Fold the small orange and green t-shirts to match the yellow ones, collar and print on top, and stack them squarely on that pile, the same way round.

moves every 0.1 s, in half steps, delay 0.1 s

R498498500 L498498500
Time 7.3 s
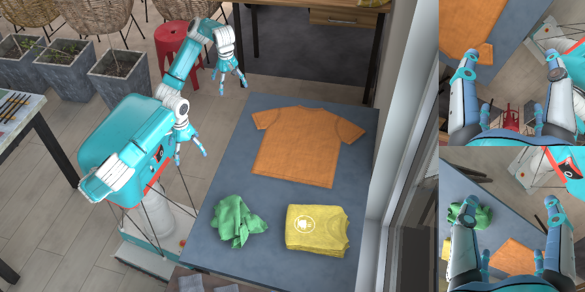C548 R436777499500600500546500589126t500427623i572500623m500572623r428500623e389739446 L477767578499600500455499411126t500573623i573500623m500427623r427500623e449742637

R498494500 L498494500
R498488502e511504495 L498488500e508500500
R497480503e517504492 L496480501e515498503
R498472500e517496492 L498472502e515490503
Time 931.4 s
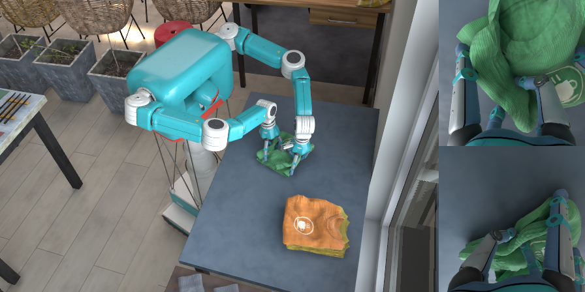C548 R516838547509599494590489457002t500501621i584500618m500517620r419500620e463764501 L543838528492599506410490543001t500516621i583500619m500501623r415500617e543767595

hold
Lr504500502
R498500501 L501500502r504500502
R498496501 L501496504
R498488501 L501488504r504500502
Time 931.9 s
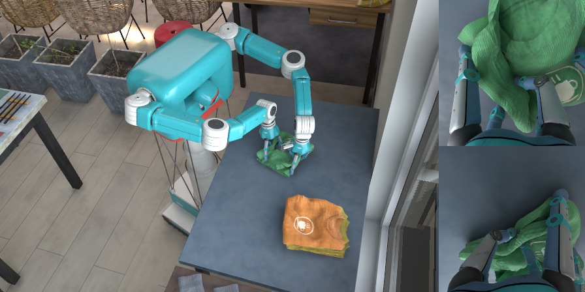C548 R516838547509599494590490457002t500501621i584500618m500517620r419500620e463764501 L543838528492599506410490543001t500515621i581500620m500501623r418500619e543767595

R498480501 L501480502r504500502
R498474501 L498474501
R498472501 L498470501r503500501
R498470501 L498470501
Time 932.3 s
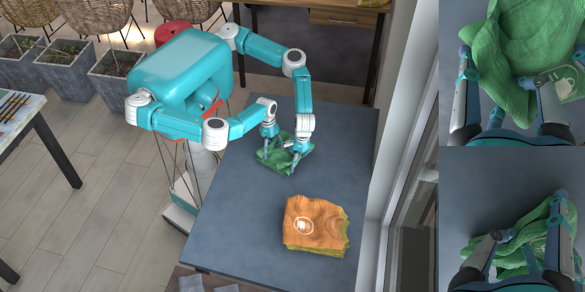C548 R516835547508599494590490457002t500501621i584500618m500517620r421500621e463762501 L543835529492599506410490543001t500515621i581500620m500501623r422500621e544765595

R498470501 L498470501r502500501
R498470501 L499470503
R499472503 L501470502
R501474502 L500474500
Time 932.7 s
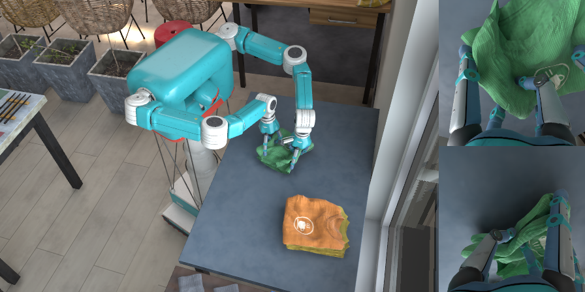C548 R516829547508599494590490457002t500501621i584500618m500517620r421500621e463759500 L543829529492599506410490543001t500515621i581500620m500501623r424500622e545762596

R500480500 L498480501
R498486501 L498488501
hold
L498496501
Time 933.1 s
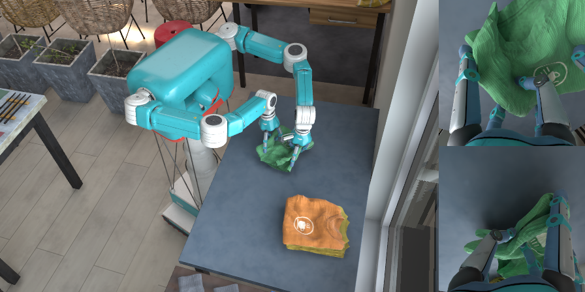C548 R516825547508599494590490457002t500501621i584500618m500517620r421500621e463757499 L543825528492599506410490543001t500515621i581500620m500501623r425500622e545760596

hold
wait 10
R499490498499498498500 L498488501500498500500
R499482496499496498500 L499480498499496503500
R496476493499494498500 L501472497499494503500
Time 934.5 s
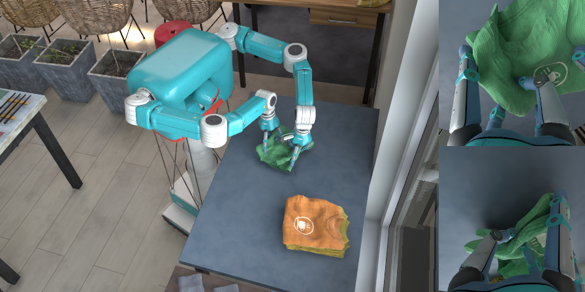C548 R516825547509599494590490458002t500501621i584500618m500517620r421500621e463756499 L543824528492599506410490542001t500515621i581500620m500501623r425500622e545759596

R495472491500492500500 L502470499500492500500
R496468489500490500500 L502468499500490500500
R494464487500488500500 L502466499500488500500
R494462487500486500500 L504462499500486500500
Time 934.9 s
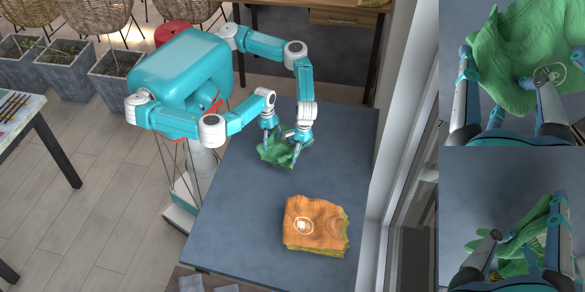C548 R515819545509599495592489463002t500501621i584500618m500517620r421500621e461753496 L544819528490599505408489537001t500515621i581500620m500501623r425500622e546757596

R495462483500484500500e491474484 L504460499500486500500
R492466482498482501500 L504464499500482500500
R493468479498480501500 L502470499500480500500
R493472479500478500500 L503472501500478500500
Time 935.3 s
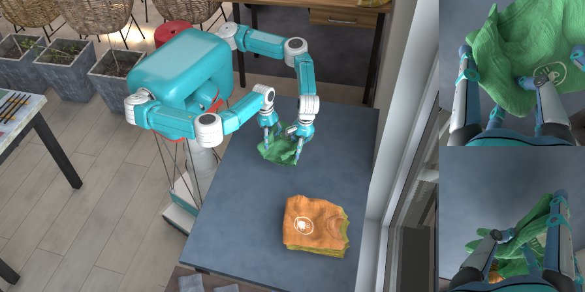C548 R514812541510599495596489474002t500501621i584500618m500517620r421500621e459748493 L545811527490599504404489526001t500515621i581500620m500501623r425500622e546753597

R493474477500478500500 L503474501500478500500
R493476477500478500500 L503476501500476500500
R495476477498476501500 L503476503500476500500
R495480477498476501500 L503478503500476500500
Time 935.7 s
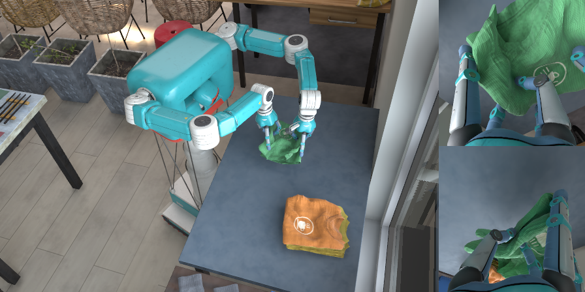C548 R513807536511599497599489490002t500501621i584500618m500517620r421500621e456746488 L546806527489599502401489510001t500515621i581500620m500501623r425500622e547750598

R495480477498476501500 L501480504498476501500
R495482477498474501500 L499482504498476501500
R497482476498474501500 L499482504498476501500
R497484476500476500500 L499482504500476500500
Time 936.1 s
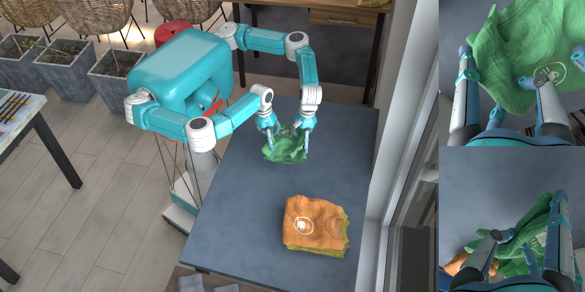C548 R512803531511599498599490509002t500501621i584500618m500517620r421500621e453744484 L546803528489599500401489492001t500515621i581500620m500501623r425500622e548748600

R497484476500476500500 L499484504500476500500
R497486476497476499500 L497486505498474501500
R498486475497476499500 L497486505498474501500
R501486477497474499500 L497486505498476501500
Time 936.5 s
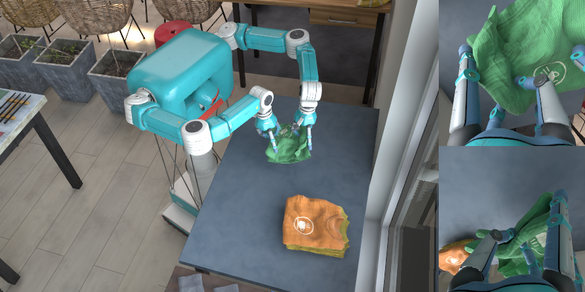C548 R512800525511599499596490527002t500501621i584500618m500517620r421500621e450744481 L546800528489599497404489474001t500515621i581500620m500501623r425500622e549746602

R500486475498474501500 L495486504499476498500
R500486475498476501500 L495486504499476498500
R501486477497476499500 L495488504498476501500
R503488476497476499500 L494488502498476501500
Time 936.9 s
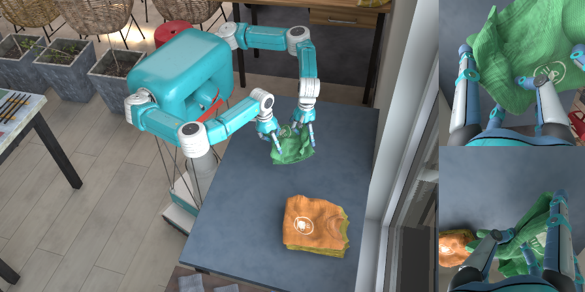C548 R512798520511599500589490544002t500501621i584500618m500517620r421500621e448743478 L546798529491599494410489457001t500515621i581500620m500501623r425500622e550745604

R502488474498476501500e491496492 L494488502500476500500
R503488476500476500500e491496492 L494486502500476500500
R505488475499476498500e491496492 L492486502498476501500
R505488475497476499500 L492488501497476499500
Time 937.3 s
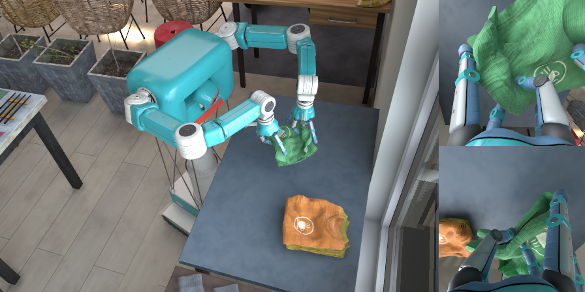C548 R513796514511599501580490560002t500501621i584500618m500516620r421500621e446743476 L545795529492599492420488441001t500515620i581500620m500500623r425500622e550743605

R505488475497476499500 L492488501499476498500
R505488477499476498500 L491488499500476500500m500537457
R505488477500476500500 L491488499500476500500
R507488477498476501500 L489490499497476499500
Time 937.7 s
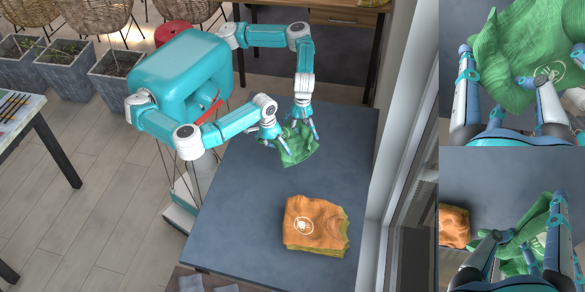C548 R515794509512599502568490573002t500501621i584500618m500516620r421500621e444743475 L543793529494599489432488428001t500515620i581500620m500500623r425500622e550741606

R509490476497474499500 L489490499497476499500
R507490477497474499500 L489490499500476500500
R507490477499476498500 L489490497500474500500
R509490476499476498500 L488490495499474498500
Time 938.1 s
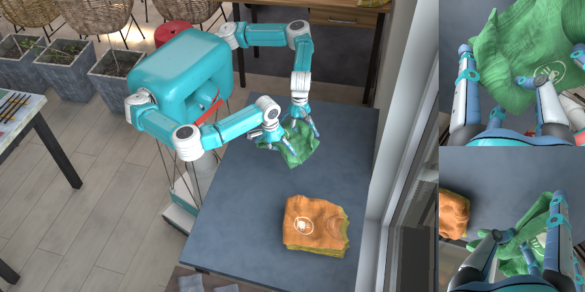C548 R516792503511599503553491584002t500501621i584500618m500516620r421500621e444743475 L542792528497599488446488417001t500515620i581500620m500500623r425500622e550740606

R510492478497476499500 L488490495499476498500
R509492481497478499500 L488492495499478498500
R509492482499478498500 L489494497500480500500
R510492484499480498500 L491494497500480500500
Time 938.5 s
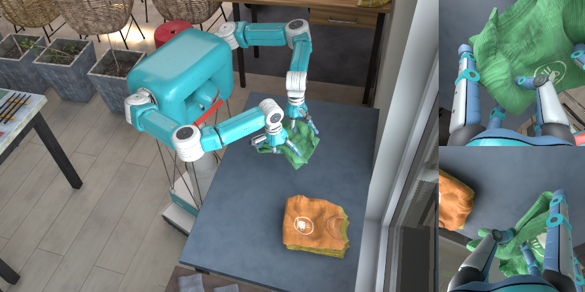C548 R519791498511599505538491592002t500501621i584500618m500516620r421500621e444743475 L540791527500599487461488409001t500515620i581500620m500500623r425500622e549738605

R508494485499482498500 L490494495499482498500
R507494487499484498500 L490494495497484499500
R505494490499486498500 L491494497498486501500
R506496492500488500500 L493494498500488500500
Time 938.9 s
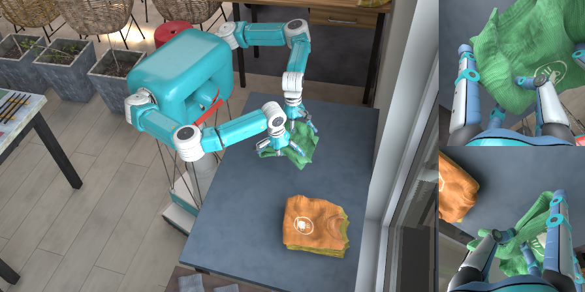C548 R521790495512599506524491597002t500501621i584500618m500516620r421500621e445744475 L538790525503599487474488404001t500514620i581500620m500500623r425500622e548737604

R504496492498490501500 L493496498500490500500
R502496493497492499500 L495496497499492498500
R501496496499494498500 L496496499499494498500
L496496501
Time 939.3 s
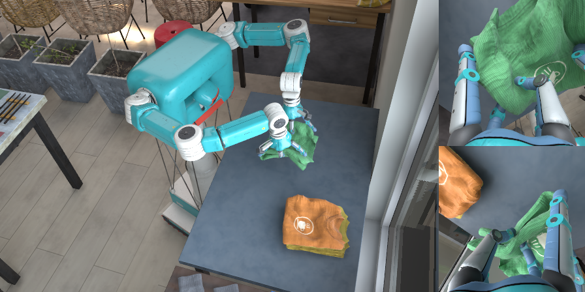C548 R522790493512599506517492598002t500501621i584500618m500516620r421500621e445744476 L537790525504599486482487403001t500514620i581500620m500500623r425500622e547736603

R500496500
hold
R499496503
hold
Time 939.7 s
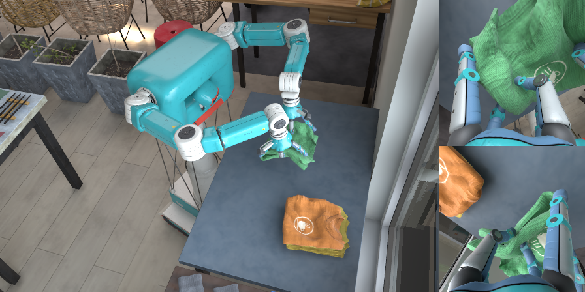C548 R522790492512599507516491598002t500501621i584500618m500516620r421500621e445744476 L537790525505599486483487402001t500514620i581500620m500500623r425500622e547736603

hold
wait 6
B500500502
B499500508
B498500518
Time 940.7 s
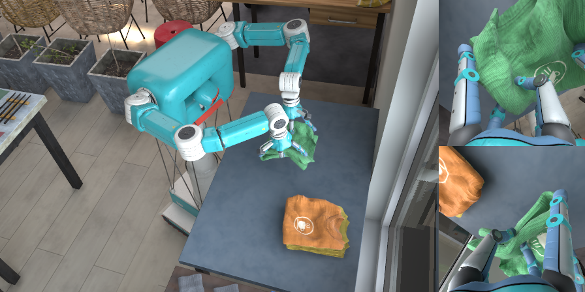C548 R522790493512599507516491598002t500501621i584500618m500516620r421500621e445744476 L537790525505599486483487402001t500514620i582500620m500500623r425500622e547736603

B496500528
R499496504 L499496504 B495501537
B494502545
R500498502 B493504553
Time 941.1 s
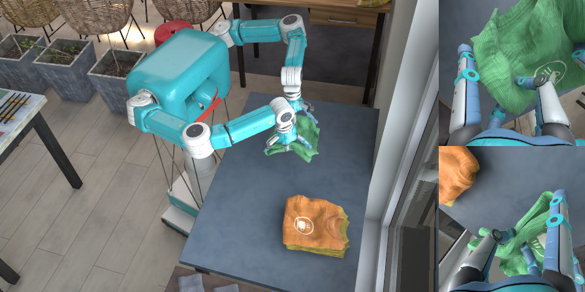C548 R528790502511599508507491599002t500501621i584500618m500516620r421500621e452744478 L540789535506599487491487401001t500514620i582500620m500500623r425500622e544736611

R500498502 L500498502 B492505561
B492507569
R500496502500498500500 B491509576
B490512581
